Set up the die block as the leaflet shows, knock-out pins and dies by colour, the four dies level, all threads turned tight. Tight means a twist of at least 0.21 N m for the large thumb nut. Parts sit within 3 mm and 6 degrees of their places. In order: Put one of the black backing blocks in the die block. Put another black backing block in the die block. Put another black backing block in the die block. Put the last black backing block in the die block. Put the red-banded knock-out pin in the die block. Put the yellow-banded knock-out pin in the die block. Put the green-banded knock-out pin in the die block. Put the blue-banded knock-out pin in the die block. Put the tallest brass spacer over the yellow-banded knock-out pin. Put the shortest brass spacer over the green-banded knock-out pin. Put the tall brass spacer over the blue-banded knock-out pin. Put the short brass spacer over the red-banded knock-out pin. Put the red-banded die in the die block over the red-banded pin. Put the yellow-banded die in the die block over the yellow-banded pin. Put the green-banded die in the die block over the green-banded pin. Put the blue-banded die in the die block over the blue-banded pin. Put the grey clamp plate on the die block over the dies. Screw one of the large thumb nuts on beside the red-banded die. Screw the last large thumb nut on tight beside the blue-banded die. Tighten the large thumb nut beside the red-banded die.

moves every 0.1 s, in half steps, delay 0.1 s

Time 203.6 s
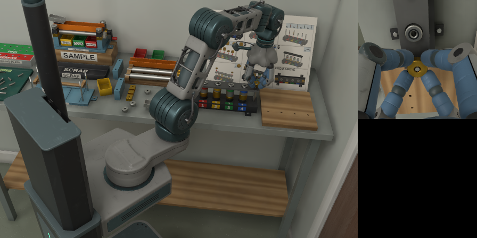C540 R580709550499600499593501538022t500480657i520500657m500520657r479500657e527631503

R500502498500610500500i481502490r519502490
R500502498500608500500i481502490r519502490
R500502498500608500500i481502490r519502490
R500502496500608500500t500510495i481502490r519502490
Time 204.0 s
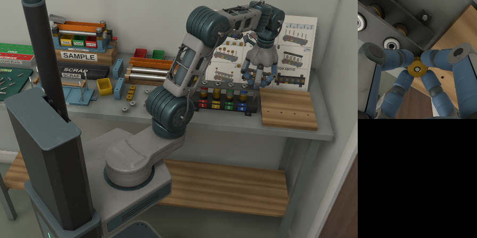C540 R580709550499600500591501458022t500480657i520500657m500520657r480500657e525631505

R500502498498608500500i481502490r519502490
R500502498498610500500i481502490r519502490
R500502498500610500500i481502490r519502490
R500502496500608500500i481502490r519502490
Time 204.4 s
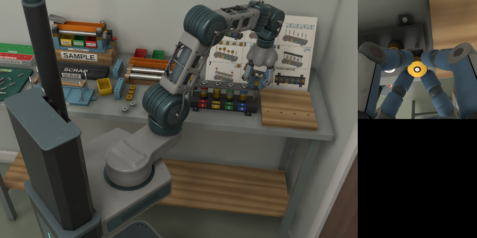C540 R580709550500600500532500405022t500480657i520500657m500520657r479500657e524631508

R500502498500608500500t500505498i490501496m500490496r510501496
R500502498500608500500t500501500i501500500m500501500r501500500
R498502498500584500500t500498500i502500500m500502500r498500500
R498502498500542500500t500496500i504500500m500504500r496500500
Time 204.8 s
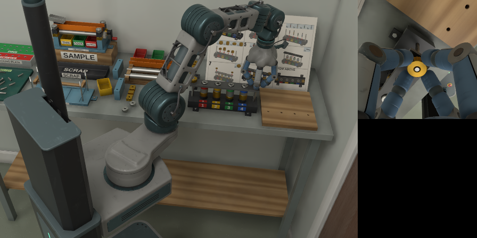C540 R580709550500600501460501409025t500478657i522500658m500522657r478500658e522632509

R500502498
Rm500502500
Rr499500500
R500500502500474500500
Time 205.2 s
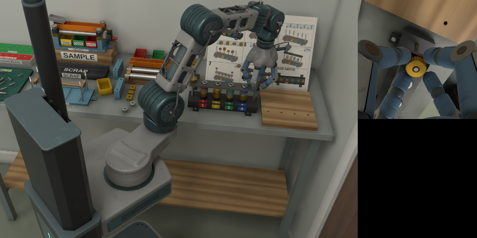C540 R580710550500600501455501411030t500475657i524500657m500524657r475500657e522632509

R500500500500428500500i501500500m500501500
R500500500500396500500t500499500r499500500
R500498500500388500500i502500500
R500498500500386500500i501500500m500501500
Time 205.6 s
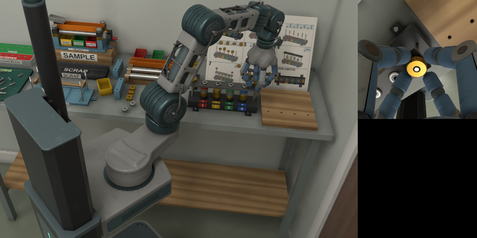C540 R580710550500600500520500402032t500475657i525500657m500525657r475500657e523631508

R500500500500386500500
R500500500500386500500
R500500500500386500500
R500500500500386500500
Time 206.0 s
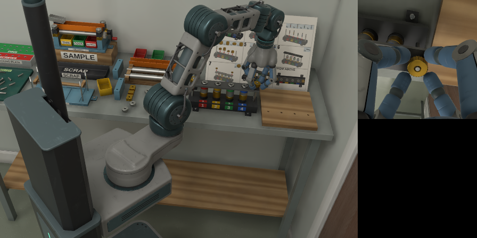C540 R580710550500600500587500451033t500474657i526500657m500526657r474500657e525631506

R502500500500386500500
R502500500500386500500
R500500500500386500500
R500500500498386500500
